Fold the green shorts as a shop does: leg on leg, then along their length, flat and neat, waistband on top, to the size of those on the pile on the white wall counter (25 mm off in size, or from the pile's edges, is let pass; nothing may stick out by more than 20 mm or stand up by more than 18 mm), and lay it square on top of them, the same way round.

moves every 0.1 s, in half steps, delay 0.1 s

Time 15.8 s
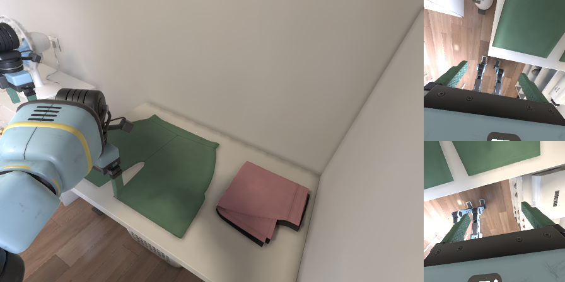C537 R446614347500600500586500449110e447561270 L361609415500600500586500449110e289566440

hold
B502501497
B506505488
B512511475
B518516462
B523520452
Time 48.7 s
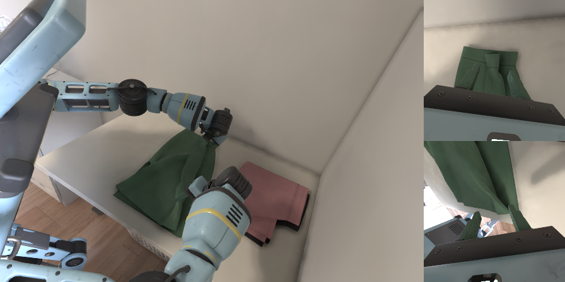C537 R498645357446582521571557459060e490600277 L515645450488578562576547455060e446594426

R501456498 L472458480
R500474500 L480474490
L493492497
hold
hold
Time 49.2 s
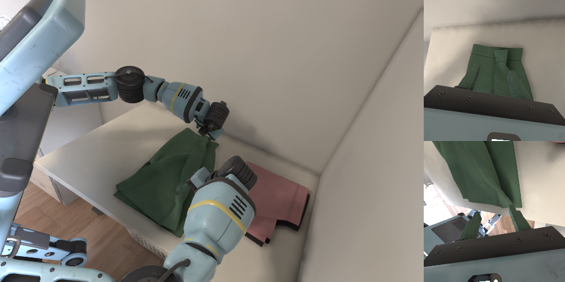C537 R498638357446582521571557459060e490595277 L510637447488578562576547455060e443586433

B501500501
B509496508
B522489519
B535483529
B540482533
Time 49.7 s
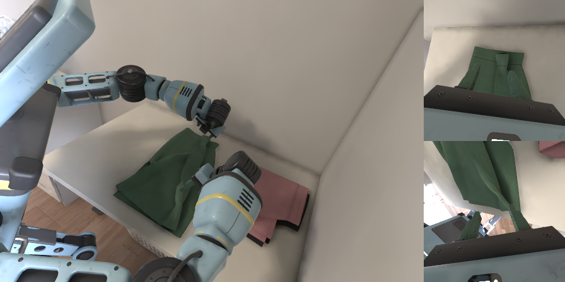C537 R503637361446582519573557461060e497595280 L512637451486578561578546458060e445586434

B536484530
B524489521
hold
hold
hold
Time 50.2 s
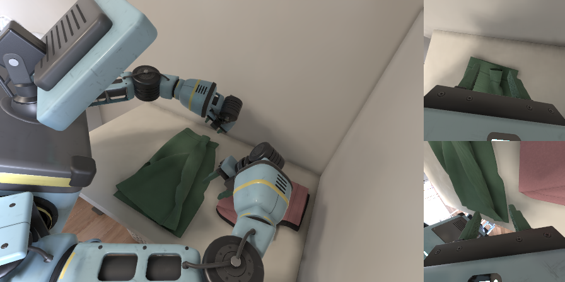C537 R517638370444582515575557467060e519595290 L519638461481578560581547465060e453586440

hold
hold
hold
hold
R492500502499496497503 L494500499497494496500
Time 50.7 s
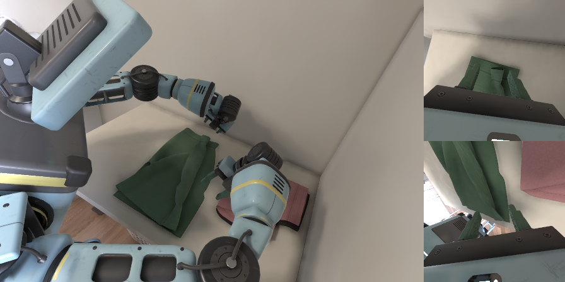C537 R516638370444582515575557467060e518595290 L518638461481578560581547465060e453586439

R487502507500490496504 L489502499496490495504
R483502509501488494500 L487502499494486494500
R482500508502486492503 L485500498492486493500
R480500507500486491500 L484500496493484492500
R479502509500484491503 L484502496493482492505
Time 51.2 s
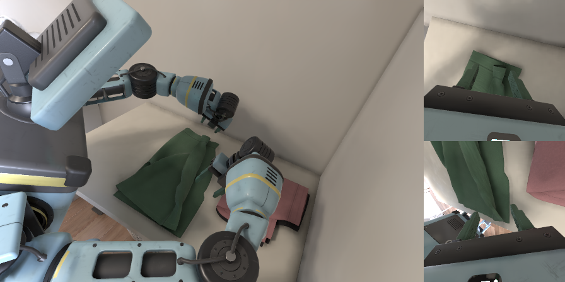C537 R512638372448585510581553475067e518595292 L515638460479582554587541471064e451586443

R479504509500484491500 L484504496491482491500
R479502509500482491503 L483504497491482491503
R478502511501482489500 L481504496491480491500
R475502511501480489503 L481502496491478491504
R476502510501480489500 L482504495490478490500
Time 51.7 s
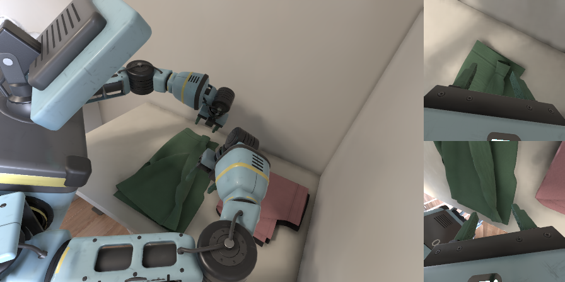C537 R506639375455589503589545490076e517593296 L510638459478587543594531485076e447585449

R476502510501480489504 L482504495490478490503
R478504511501480489500e497486521 L482504495490476490500
R478504511500478488504 L482504495488476489504
R478504511501478487500 L482506495488476489500
R476504510502478488504 L482506495489474487504
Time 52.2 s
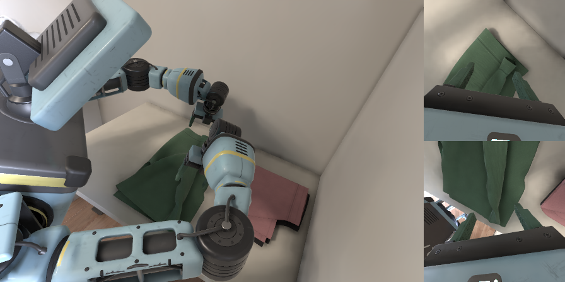C537 R500639377465594495593535508084e517590302 L505640458479593529598520504083e442586456

R477506508502476488500 L483504493489474487500
R479506509501476487504 L485504494489474487504
R481506510501476487500 L485506494488474489500
R481506510501476487504 L485506494488474489504
R482506508502476488500 L487506495489474487500
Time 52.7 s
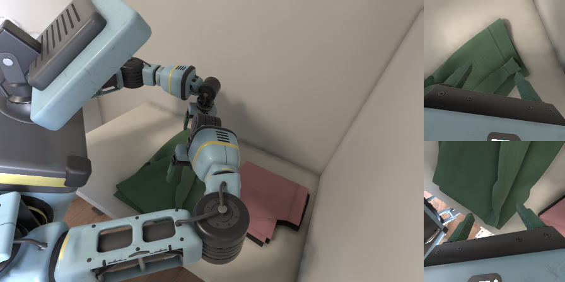C537 R494641380479597490592523530096e515589308 L501641456485598515596510527095e434588463

R482506508502476488504 L487506495487472486504
R482506508501476487500 L488506493487472486500
R482506508501476487504e492484523 L490506494488474489504
R484506507501476487500 L490508494488474489500
R487506507501476487504 L492506493489474487504
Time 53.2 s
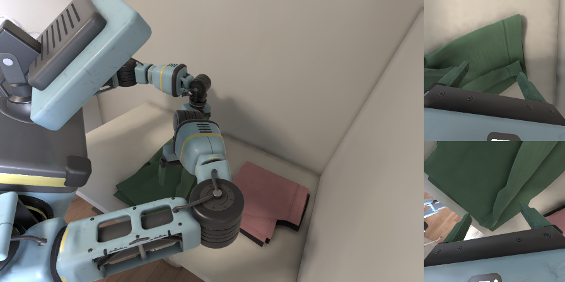C537 R489643382494599488585511551104e514586313 L497643454496600501586503550103e426591470

R487506507502476488500 L492506493489474487500
R488508505502476488500 L492508493489474487503
R490508506501476489500 L494508494489474487500
R488508505500476491500 L494508494490476490500
R488508505499474493500 L493508496493476492500
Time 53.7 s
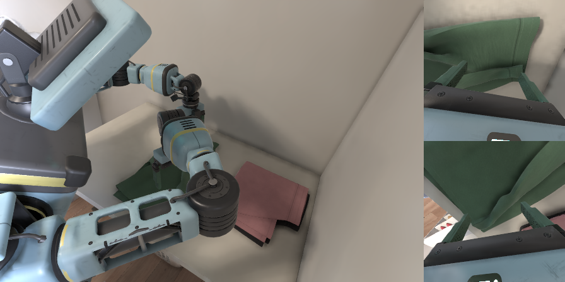C537 R486644384508599490572501570108e512585318 L495645453509599491571500570110e417595476

R489510503500474496500 L493510496497476494500
R489514503501474498500 L493514496496476495500
R487516502500476500500 L495516497496476495500
R487518502498476499500 L495518497497478496500
R492518502498476499500e496500507 L497518498497480496500
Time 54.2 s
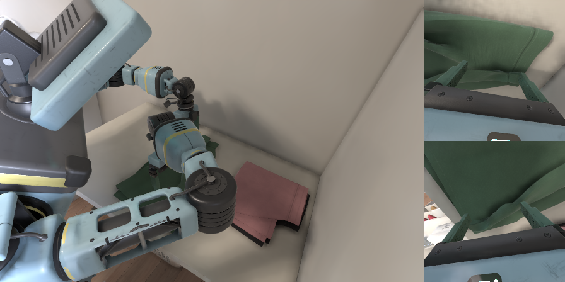C537 R483648385513599492553500585108e511586320 L494648452517598490553499585110e411597478

R494520503498478499500 L497520498498480495500
R495520502501478498500 L497520496497480494500
R496524500500480500500 L497524498496482495500
R497522501498482499500 L500522500497484496500
R500524500499486497500 L503522499499486497500
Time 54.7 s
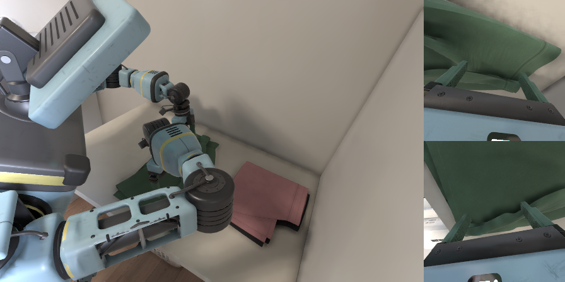C537 R481654386516599494534500594108e510588322 L493654451523597491537500593110e407600480

R504524497500490500500 L505524496498490499500
R507528495 L510526494
R511528492 L514526492
R517518491 L518518489
R518506489 L520506488
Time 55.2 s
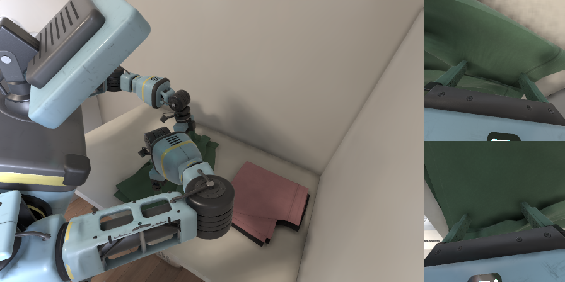C537 R482660385516599495528500596108e511592321 L495660450524597492531501595110e409603479

R518500487 L523498488
R519500486 L523498488
R521500487 L521500487
R520500488 L521500487e523494492
R518500487e507494483 L523500488
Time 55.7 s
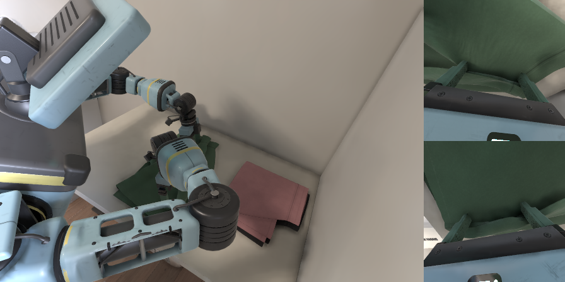C537 R488661381516599495528500596108e513592316 L501661446524597491531501595110e415604476

R518500487 L523500488
R520498488 L521498487
R520500488 L520500488
R518500487 L523502488
R518500487 L520502488
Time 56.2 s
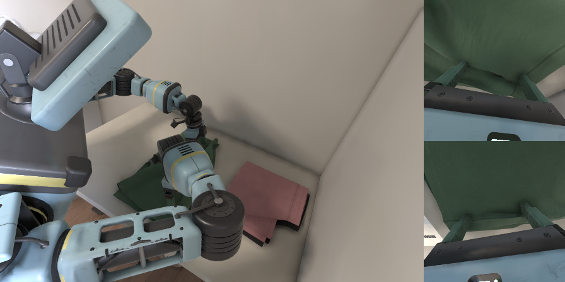C537 R494661378516599495528500596108e515591311 L507661443524597492531501595110e421603473

R511500492 L511500492
L504500497
L500500500501500498500
L500500500
hold
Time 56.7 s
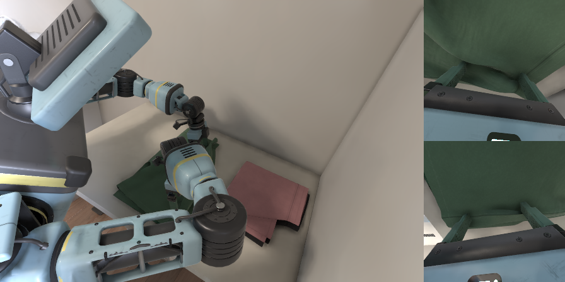C537 R496661376516599495528500596108e515591308 L510661441525597492531500595110e424603471

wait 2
R509500496 L509500496
R518500489 L519500490
R521500487 L524500486
R519500486 L524500486
R519500486 L520500488
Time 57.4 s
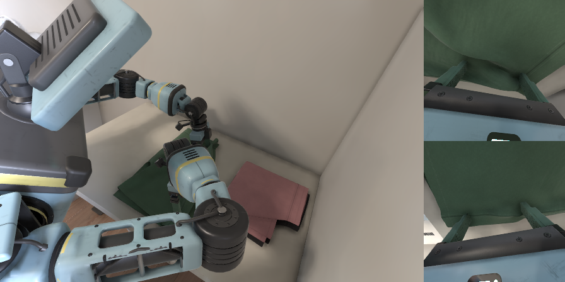C537 R499661374516599495528500596108e516591306 L513661439525597492531500595110e427604469

R520500488 L520500488
R520500488 L523500488
R520500488 L524500486
R521500487 L521500487
R521500487 L521500487
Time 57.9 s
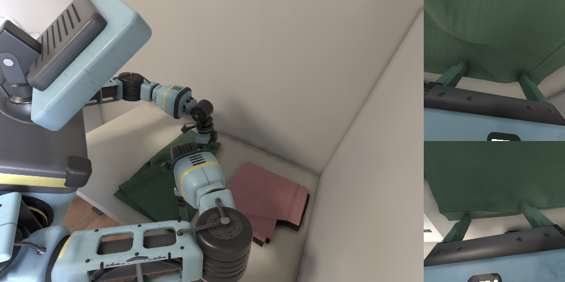C537 R504661371516599495528500596108e517591301 L519661436525597492531500595110e433604465

R518500487 L523500488
R518500487 L523500488
R521502487e502492480 L523500488
R518502487 L520500488
R511500492 L511500492
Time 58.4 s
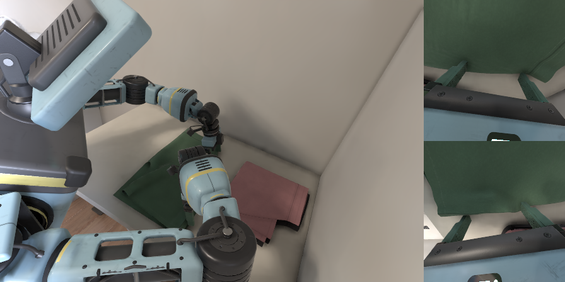C537 R509661368516599495528500596108e517591296 L525661433525597492531500595110e438604459

hold
hold
hold
hold
R504494497 L506494497
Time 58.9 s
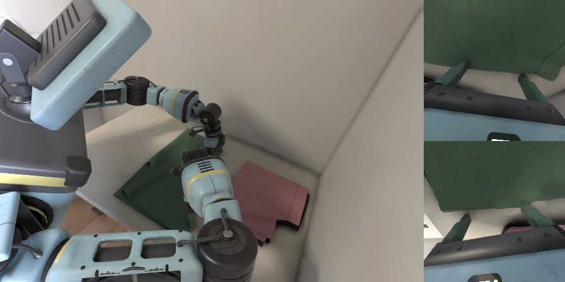C537 R511661366516599495528501596108e517590295 L527661432525597492531500595110e439604458

R509486496 L510486494
R509472496 L510472494
R506460497 L504460497
R501448498 L494446499
R500438500501500498500 L487440499
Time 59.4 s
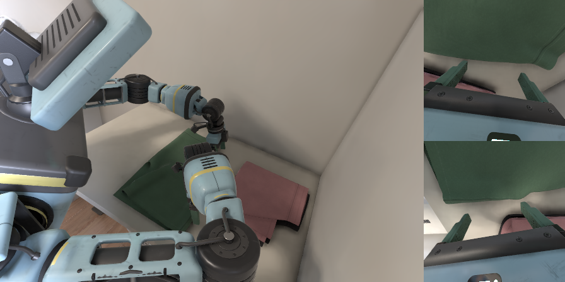C537 R513654365516599495528501596108e517587293 L528654431525597492531500595110e441601457

R500442500 L484442500
R500454500 L485454498
R500474500e497482501 L491474500
Re498488499
L500500500
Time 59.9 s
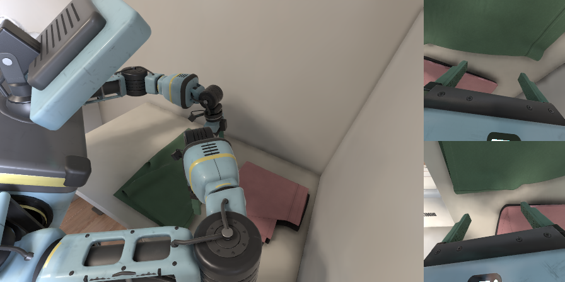C537 R513642365517598495528500596108e517581292 L525642430525597492531500595110e438595460

hold
L500502500
hold
R494500503501502503500 L497500505500500500494
R483500509502504505500 L495500513498502499500
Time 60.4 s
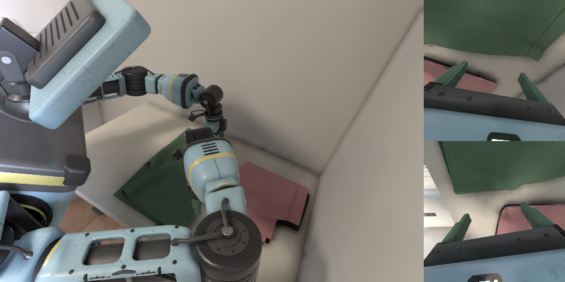C537 R513642366517598495528500596108e517580292 L525642430525597492531500595110e438595459

R474502513503506506497 L491500520499504497492
R468502516504506509500 L488502525497506496500
R462502518504508509496 L486502529497506496491
R460504519504510509500 L486504529498506495500
R457506520505510512496 L487506532498506495489
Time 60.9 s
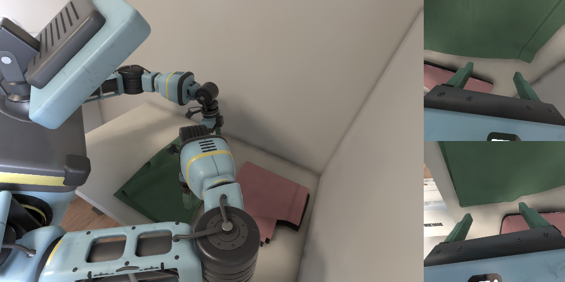C537 R504643370509600498534499594101e517582295 L522642437527596489535500594087e434596464

R458508522505510512500 L488508534498506495500
R455508523505510512495 L489508533497508494489
R452510524507510513500e499510518 L488510534496508495500
R452512524507510513495e499512518 L488514534496508495488
R453512522506512515500e498516520 L489514535497508494500
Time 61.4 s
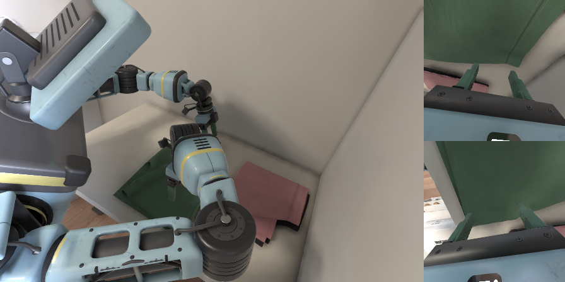C537 R492645376498600503544499590087e516585300 L518645446531594485542501591058e427599470

R455512523506512515495e499516513 L492512535499508493489
R455514523507510513500 L493518533498508495500
R456516521507510513497 L494520531497508494489
R461518521505510512500 L494518531497506494500
R463522521506510510500 L495522529497504496496
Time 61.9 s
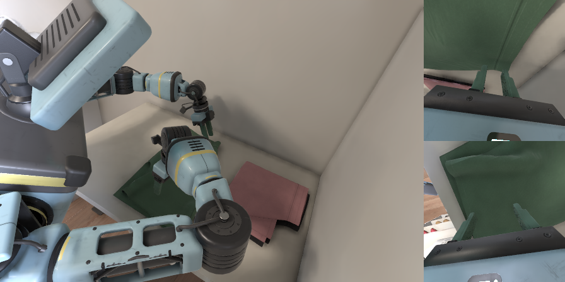C537 R479649382486599509553500585079e516590305 L516649455536591480549500587031e420602473

R465528517507508508500 L496528532
R469530515505508507496 L499534527500502500497
R471532516505506507500 L500536516
R472532514504504505500 L506532506
R475532509 L511528497
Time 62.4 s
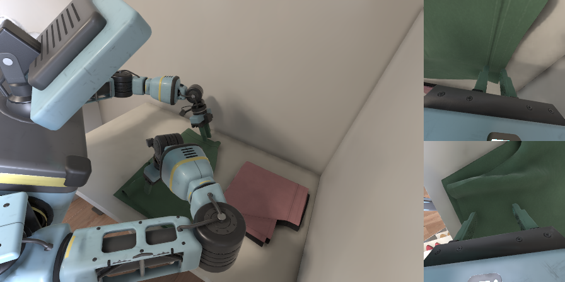C537 R470657387479597515559500581075e515597308 L516658462536591478551500586024e419606474

R478524506 L517516491
R480510507 L518508489
R480502507e495494518 L518502489
R478500506 L517500491
R478500506 L517500491
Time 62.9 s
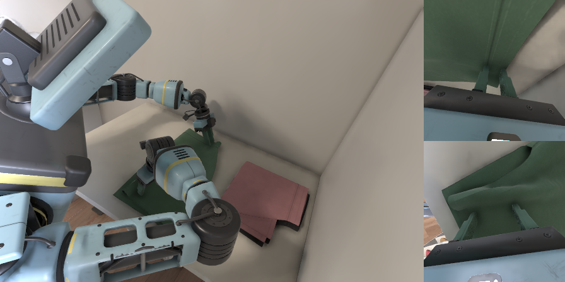C537 R464661389479597516559500581075e514600313 L520661459536591479551500586024e423608471

R481500505 L517500491
R481500505 L518500489
R480500507 L518500489
R480500507 L517500491
R481500505 L517500491
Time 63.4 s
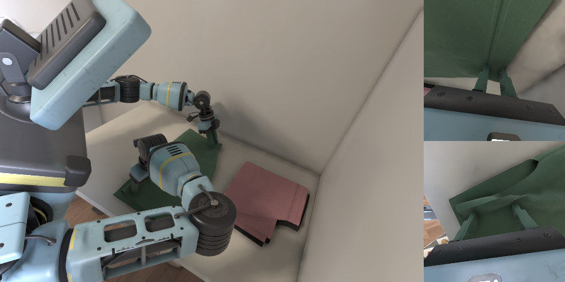C537 R458661391479597516559499581075e512600317 L525661457536591479551500586024e428608468

R478500506 L517500491
R478500506 L518500489
R479500504 L517500491
R479500504 L518500489
R480500507 L517500491
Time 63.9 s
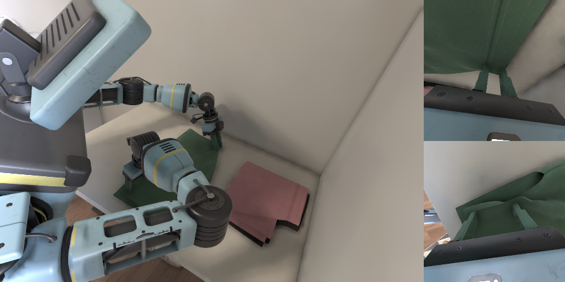C537 R453661392479597516559499581075e511600321 L529661454536591478551500586024e432608464

R478500506 L518500489
R478500506 L517500491
R480500507 L517500491
R480500507 L517502491
R479500504 L518502489
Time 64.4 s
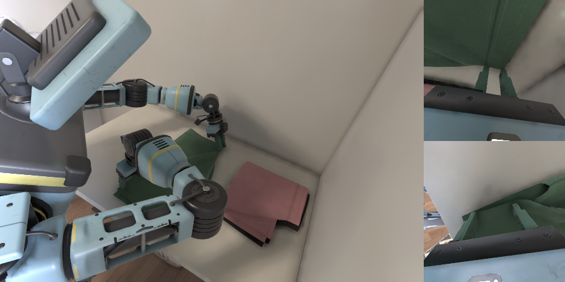C537 R447661394479597516559499581075e509601326 L534661452536591478550500586024e437608460

R484498505 L515496490
R488492505 L510490494
R494480506 L503480495500500500506
R504466505e501474503 L497468494
R521456503 L487456490501500498510
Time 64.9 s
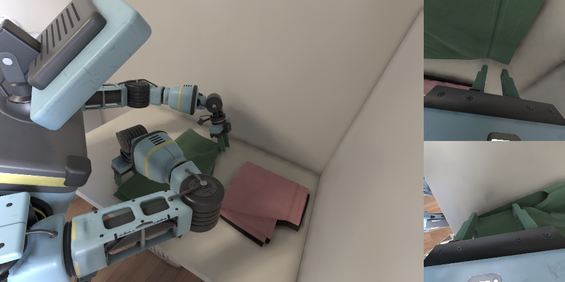C537 R444658395479596516559499581075e507600329 L537657449536591478551501586030e440607457

R538448501 L473450487e472472535
R538456501 L475456488
R518480501 L487480495
L497498498499500502500
hold
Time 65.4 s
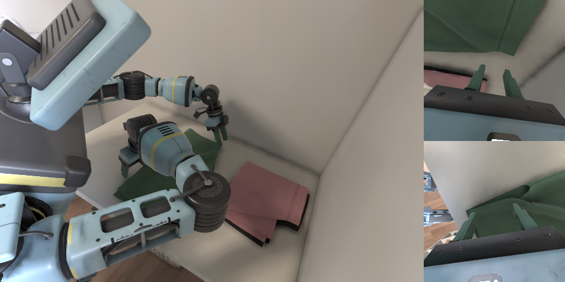C537 R451649396479596516559500581075e509594325 L532648447537591479551500586040e435601463

hold
R517498494
R536496488500498500503
R550494484
R555492483500498500500
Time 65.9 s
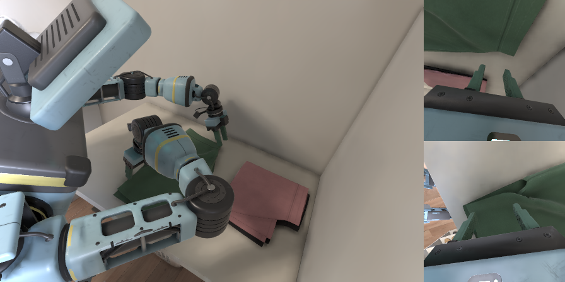C537 R456648394479597516558500581078e511594322 L532648447536591479551500586040e435601463

R561490481500496500500
R565490479500496500504
R571490476500496500500
R574488477e512492454
R575488476500496500500e510490453
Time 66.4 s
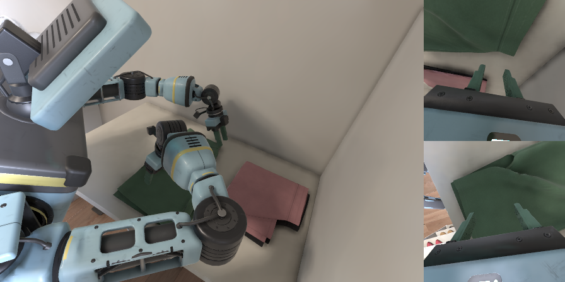C537 R474645388478596515556500583082e515594309 L532648447536591479551500586040e435601463

R578488475500496500504
R575490476500496500500
R574492477
R572490478500498500500
R570488477501496498503
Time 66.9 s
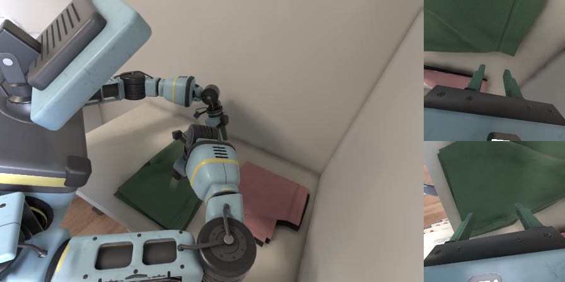C537 R495642381478596514553500585086e517593298 L532648447536591479551500586040e435601463

R565490479
R556492481498498499500e501490487
R550492484498498499500
R541494488
R522498494500498500500
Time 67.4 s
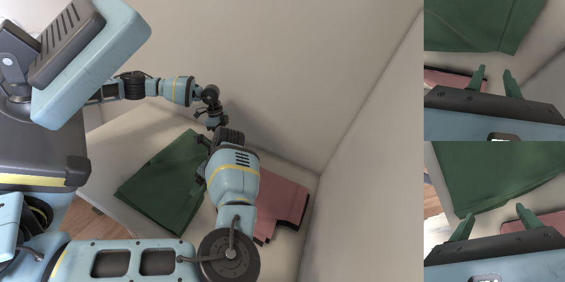C537 R511640376478597513551500586089e518592292 L532648447536591479551500586040e435601463

R508500498
hold
hold
R498500503 L487498499503500504503
R500502509502500501500 L470496500505500507505
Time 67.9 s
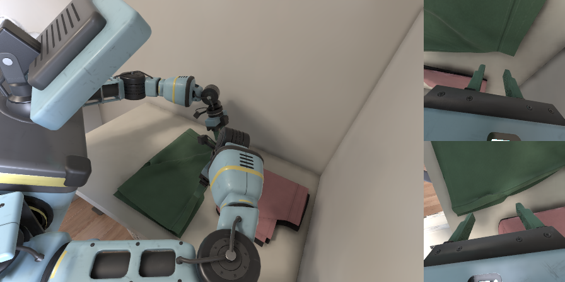C537 R513640376477597513550500587089e518592291 L532648447536591479551500586040e435601463

R499504513503500504500 L461496501504500509500
R497504514 L460496498506500510503
R498506515501500503500 L455496498508500511500
R498506515503502504500 L452496496507500513504
R497506517503500504500 L447496496507500516500
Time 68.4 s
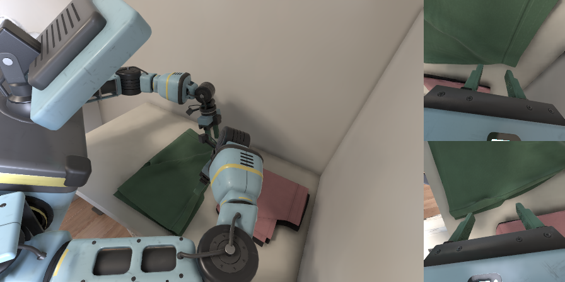C537 R512641379475596514550500586089e517593294 L520647446527595485550499586052e430599467

R497508517503500504500 L446496495507500516504
R496510519503500504500 L445498492507500516500
R495510520503500504497 L445498492509500517504
R495510520503500504497 L444496489509500517500
R494512519504500505500 L442498488509500517505
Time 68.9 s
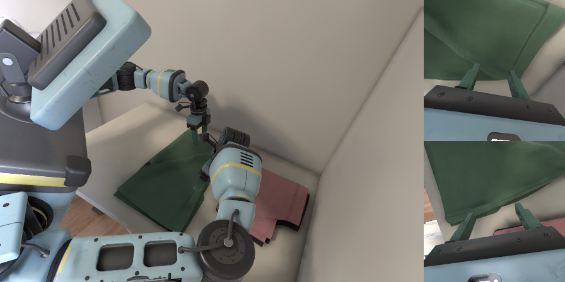C537 R511643385471594516550500586086e517596298 L505646444513599492550500586060e425596471

R494512519504500505500 L442500486511500518500
R493514521503500504500 L443498484511500518504
R490514522503500504500e497504517 L443498484510500519500
R491516520503500504500 L444500482510500519505
R491514520504500505500 L447500480508500518500e500486500
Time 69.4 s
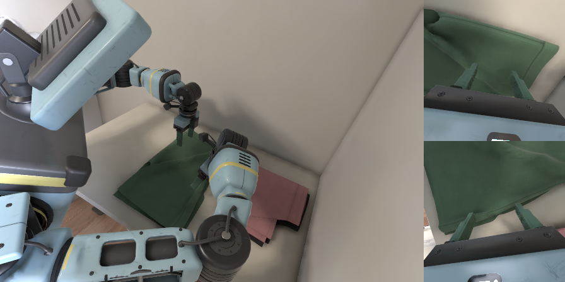C537 R509647390467593519550500586086e516598302 L489646440497600502550500587074e422593473

R490514522503500506500 L448498478509500517503
R491516520 L448500478511500518500
R489516519501500503500 L447500475510500519500
R488516521 L448506471508500518500
R486516522502500501500 L448510466509500517505e511490492
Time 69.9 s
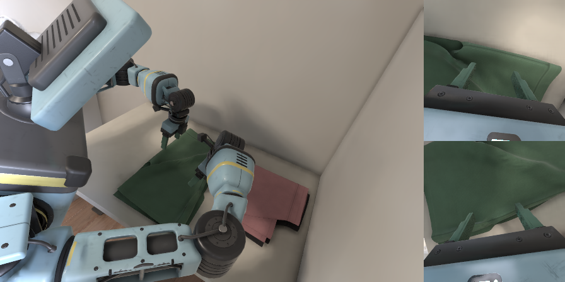C537 R506651396463591521550500586086e515602307 L475646434481597512550500587077e422591473

R483518522 L450516467509500517500e516478488
R487518520 L456518468507500516500e516476488
R489518515 L465522476507500513500
R492520509 L473524483507500513500
R496520507 L484526488506500510500
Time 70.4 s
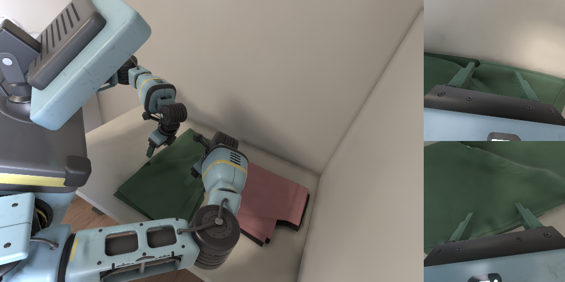C537 R503656401463591521550500587086e514604312 L463651426468593519550500586082e426588470

R499518502 L492532493503500506503
R501516498 L497540496
R504516497 L500542500
R508510498 L500530500
R510502494 L500514500
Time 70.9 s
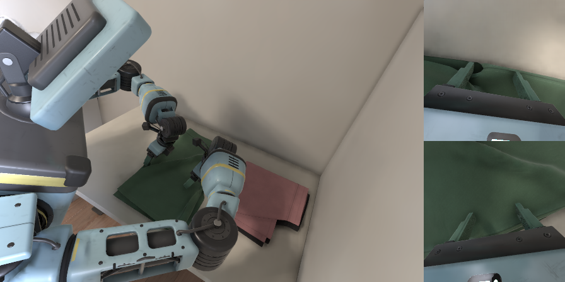C537 R503661401463591521550500587086e513607312 L461661425463591521550500587085e429593468

R511498492
R511500492 L500500500500500500497
R510502494
R510502494
R510500494
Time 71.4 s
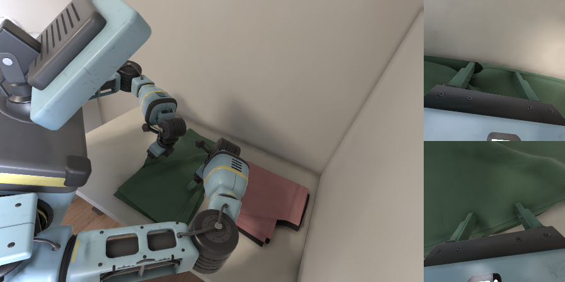C537 R506661399463591521550500587086e513607311 L461662425464591521550500586082e430594468

R509500496
R507502495
R506502497 L500500500500500500503
R504502497
R500500500500500500497
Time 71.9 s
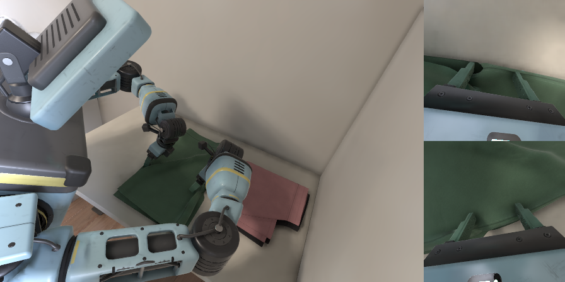C537 R508661398463590521550500587086e514608310 L461662425464591521550500586085e430594468

R500500500500500500508 L500502500500500500497
hold
hold
L500500500
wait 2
R500502500 L500504500503500499503
R500504500 L502508501505500498500
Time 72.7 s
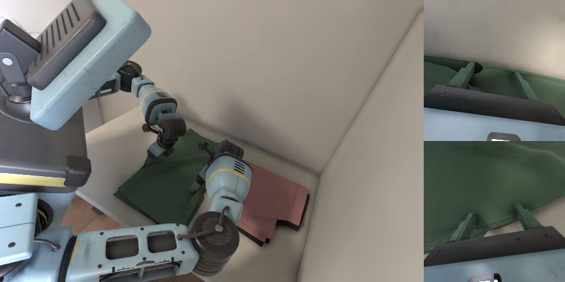C537 R508661398463590521550500587084e514608310 L461662425464591521550500586082e430594468

R500504500 L502506501503500499497
L500504500500500500490
L499504502500500500490
L499504502500500500509
hold
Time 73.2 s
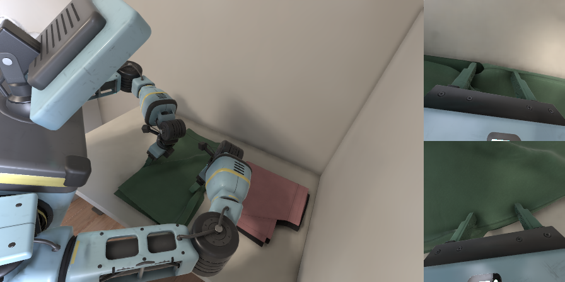C537 R508662398463590521550500587084e513608310 L461662425464590523550498586075e430594467

hold
hold
R500504500e502494501
R500506500
hold
hold
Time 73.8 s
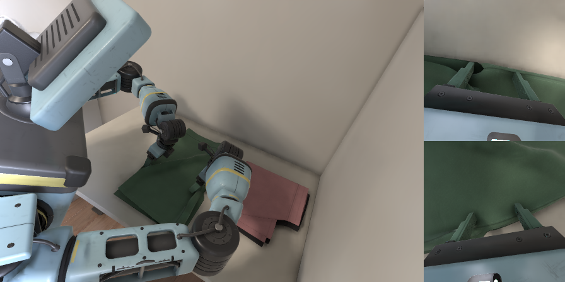C537 R508662398463591521550500587084e514607310 L461662425464590523550498586084e430594467

R500502500500500500494 L500504500501500498494
hold
L499504502500500500500
hold
R500502500500502500493 L500504500500500500493
